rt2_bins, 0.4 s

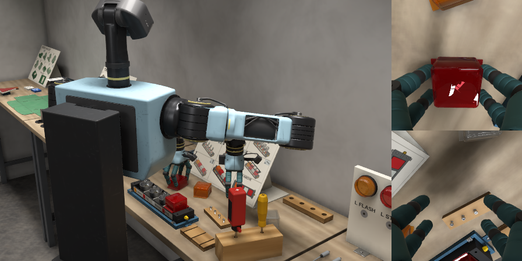R 387 -203 966, 0 0 -100, -91 -41 0, 66, tips 19 -41 131, 19 41 131, -19 41 131, -19 -41 131. L 494 93 890, 0 0 -100, -99 10 0, 52, tips 19 34 131, 19 -34 131, -19 -35 131, -19 34 131. Base. Camera -893 -786 1666, 82 47 -33, 49 -87 -1

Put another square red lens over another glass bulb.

0 128 128 128 128 128 128 104 128 128 128 128 128 128 128 128 128 128 128 128 106 129 160 128 128 117 170 128 128 128 128 128 128 128 128 128 128 128 128 128 128 128
